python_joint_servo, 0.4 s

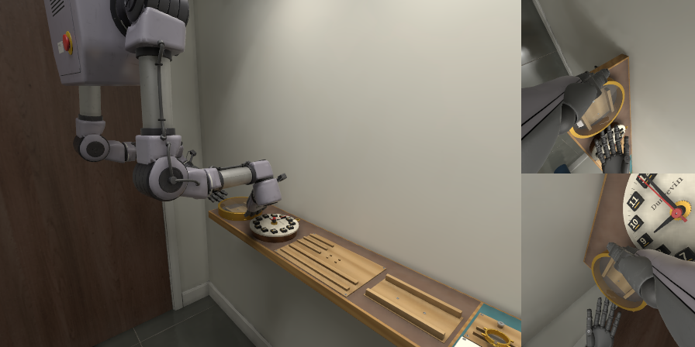R joints -12 5 99 70 -62 78, 405 -93 126, 27 95 19, 37 8 -93, 29, tips 55 104 75, 30 143 97, 5 153 102, -20 145 97, -44 122 85. L joints -12 6 99 70 -61 78, 405 96 125, 28 -94 19, -37 8 92, 29, tips 56 -104 75, 30 -143 96, 5 -153 102, -20 -145 97, -44 -123 85. Torso joints 660. Base. Camera -262 -831 466, 67 69 -28, 72 -70 0
right.servo_j([-0.213, 0.092, 1.723, 1.215, -1.078, 1.365])
right.gripper.move(0.029)
right.move_thumb(0.055, 0.104, 0.075)
right.move_index(0.030, 0.143, 0.097)
right.move_middle(0.005, 0.153, 0.102)
right.move_ring(-0.020, 0.145, 0.097)
right.move_little(-0.044, 0.122, 0.085)
left.servo_j([-0.215, 0.100, 1.719, 1.229, -1.067, 1.362])
left.gripper.move(0.029)
left.move_thumb(0.056, -0.104, 0.075)
left.move_index(0.030, -0.143, 0.096)
left.move_middle(0.005, -0.153, 0.102)
left.move_ring(-0.020, -0.145, 0.097)
left.move_little(-0.044, -0.123, 0.085)
torso.move(0.660)
base.move(0.000, 0.000, 0.000)

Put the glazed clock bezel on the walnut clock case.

right.servo_j([-0.208, 0.058, 1.721, 1.179, -1.083, 1.366])
right.move_thumb(0.055, 0.104, 0.074)
left.servo_j([-0.209, 0.066, 1.714, 1.193, -1.072, 1.363])
left.gripper.move(0.030)
left.move_thumb(0.055, -0.104, 0.075)
left.move_index(0.030, -0.143, 0.097)
left.move_middle(0.005, -0.155, 0.101)
